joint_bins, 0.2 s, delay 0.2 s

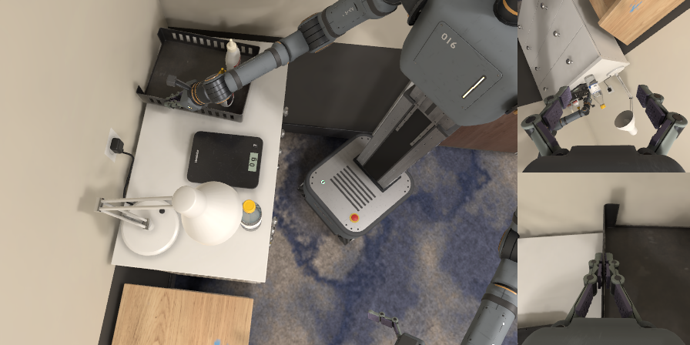R joints 12 26 78 -13 -60 -124, 584 -525 998, 46 -59 -67, -78 -62 1, 3. L joints 24 36 66 89 -82 70, 594 313 1096, 37 -76 -53, 89 14 42, 106. Torso joints 903. Camera 721 95 2077, -19 -23 -95, -78 62 0

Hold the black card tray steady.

117 126 144 124 121 132 0 128 128 128 128 128 128 255 128
